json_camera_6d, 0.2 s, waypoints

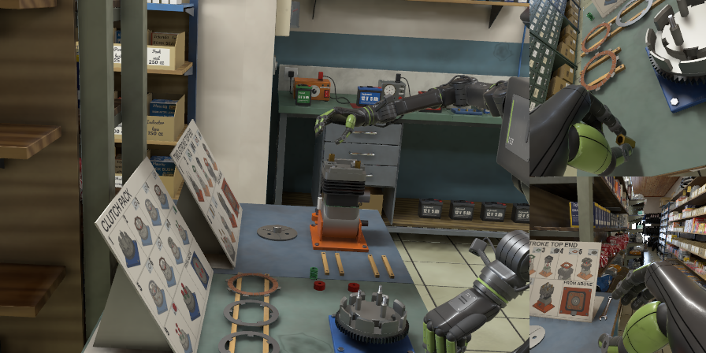R 196 -125 1947, -52 74 -43, -83 -56 2, 47, tips 15 16 124, 21 78 126, 4 78 126, -13 78 122, -28 80 109. L 293 308 1067, -5 96 28, 98 -1 20, 2, tips 15 -33 124, 16 -56 126, 6 -44 65, -10 -41 57, -22 -41 52. Base. Camera 611, 5 -96 -27
{"right": {"position": [0.196, -0.125, 1.947], "rotation": [0.222, -0.368, -0.903, -0.828, -0.561, 0.025], "gripper": 0.047, "thumb": [0.015, 0.016, 0.124], "index": [0.021, 0.078, 0.126], "middle": [0.004, 0.078, 0.126], "ring": [-0.013, 0.078, 0.122], "little": [-0.028, 0.080, 0.109]}, "left": {"position": [0.293, 0.308, 1.067], "rotation": [-0.196, -0.281, 0.939, 0.979, -0.009, 0.202], "gripper": 0.002, "thumb": [0.015, -0.033, 0.124], "index": [0.016, -0.056, 0.126], "middle": [0.006, -0.044, 0.065], "ring": [-0.010, -0.041, 0.057], "little": [-0.022, -0.041, 0.052]}, "base": [0.000, 0.000, 0.000]}

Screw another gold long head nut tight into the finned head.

{"right": {"position": [0.196, -0.125, 1.947], "rotation": [0.222, -0.369, -0.903, -0.828, -0.560, 0.025], "gripper": 0.047, "thumb": [0.015, 0.016, 0.124], "index": [0.021, 0.077, 0.126], "middle": [0.004, 0.078, 0.126], "ring": [-0.013, 0.078, 0.122], "little": [-0.028, 0.080, 0.109]}, "left": {"position": [0.289, 0.275, 1.079], "rotation": [-0.196, -0.282, 0.939, 0.979, -0.009, 0.202], "gripper": 0.000, "thumb": [0.017, -0.045, 0.121], "index": [0.018, -0.045, 0.121], "middle": [0.006, -0.044, 0.064], "ring": [-0.010, -0.041, 0.057], "little": [-0.021, -0.041, 0.051]}, "base": [0.000, 0.000, 0.000]}
